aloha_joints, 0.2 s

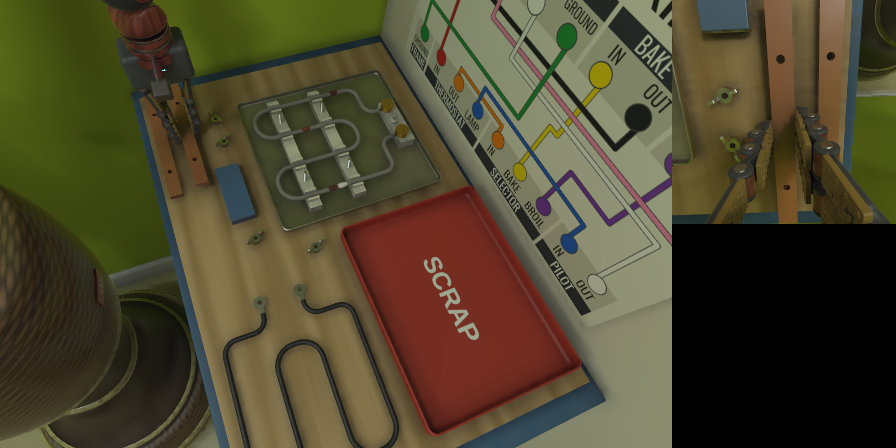R joints -32 5 41 108 -1 25 -62, 396 227 47, 0 0 -100, -100 -8 0, 21. Torso joints 261. Camera 473 -305 651, 19 41 -89, 95 -30 7
[-0.556, 0.083, 0.717, 1.893, -0.013, 0.443, -1.082, 0.16, 0.261]

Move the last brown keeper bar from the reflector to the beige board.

[-0.550, 0.101, 0.731, 1.887, 0.004, 0.414, -1.104, 0.25, 0.261]
